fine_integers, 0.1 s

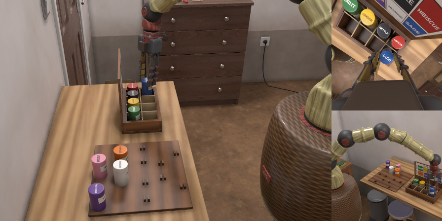R 505 -567 114, 11 8 -99, 61 -79 1, 44. Base. Camera 623 752 809, -12 -83 -54, -99 15 0
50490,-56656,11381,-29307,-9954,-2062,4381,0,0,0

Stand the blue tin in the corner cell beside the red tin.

50541,-56688,9437,-29333,-9987,-2110,4226,-3,-6,0
